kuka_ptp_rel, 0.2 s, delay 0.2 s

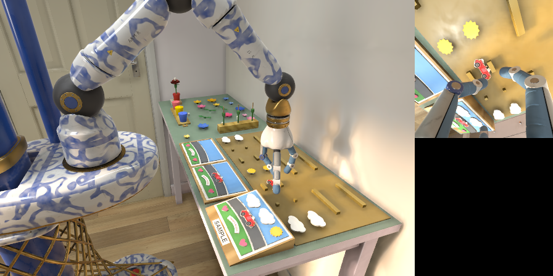R joints 12 43 -2 96 -2 39 47, 547 -123 50, 2 -4 -100, 52 -86 5, 86, tips 0 -1 142, 34 20 147, -98 56 127. Torso joints 528. Base. Camera 191 -660 470, 25 86 -44, 96 -29 -3

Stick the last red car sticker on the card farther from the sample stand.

PTP_REL {A1 0.12, A2 -0.02, A3 0.03, A4 0.03, A5 0.03, A6 -0.01, A7 -0.12}
